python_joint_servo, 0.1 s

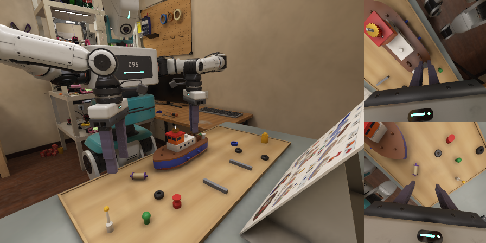R joints 117 54 -120 118 -80 77 19, 400 -244 919, 0 0 -100, 64 -77 0, 70. L joints 94 38 -95 119 -88 87 -38, 374 123 905, 0 0 -100, -88 48 0, 15. Torso joints 340. Base. Camera 837 -449 1161, -65 70 -29, 74 67 -3
right.servo_j([2.039, 0.943, -2.090, 2.054, -1.391, 1.337, 0.328])
right.gripper.move(0.070)
left.servo_j([1.640, 0.661, -1.651, 2.074, -1.541, 1.511, -0.661])
left.gripper.move(0.015)
torso.move(0.340)
base.move(0.000, 0.000, 0.000)

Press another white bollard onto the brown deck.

left.servo_j([1.623, 0.660, -1.662, 2.074, -1.564, 1.498, -0.659])
left.gripper.move(0.000)
